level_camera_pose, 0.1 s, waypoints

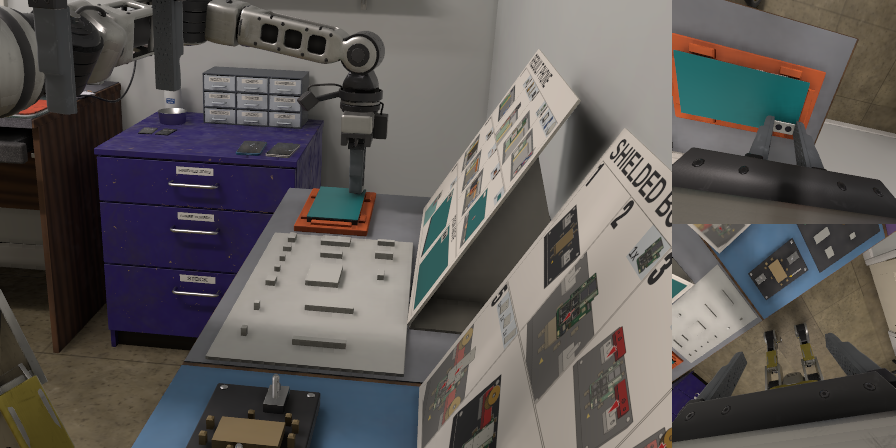R -166 109 617, 0 100 0, -45 0 -89, 110. L 46 362 1232, 0 100 0, 12 0 99, 28. Base. Camera 394, 1 33 94, 100 -3 0
R458527404500600500455500411110 L512591558500600500512500599028 B500500500

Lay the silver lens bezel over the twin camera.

R459527405 L512591558500600500512500599000
